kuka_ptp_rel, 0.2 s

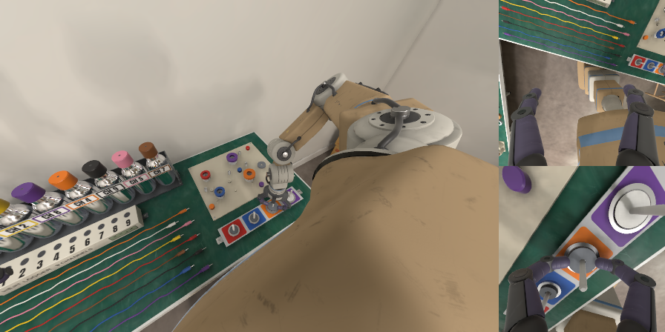R joints 68 62 -122 120 -46 -33 -64, 196 -360 13, 0 0 -100, -93 -37 0, 35, tips 0 -25 130, 0 26 131. L joints 141 25 -98 115 -84 48 -91, 294 183 448, 0 0 -100, 0 -100 0, 126, tips 0 75 146, 0 -74 147. Torso joints 557. Base. Head -49 51. Camera 67 -59 665, 41 -48 -77, -76 -65 0

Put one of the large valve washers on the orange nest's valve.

R: PTP_REL {A1 0.09, A2 -0.06, A3 0.02, A4 0.05, A5 -0.14, A6 0.03, A7 0.15}
R: GRIP(20.0)
R: SET_thumb({thumb_x 0.0, thumb_y -2.5, thumb_z 1.5})
R: SET_index({index_x 0.0, index_y 3.9, index_z 2.1})
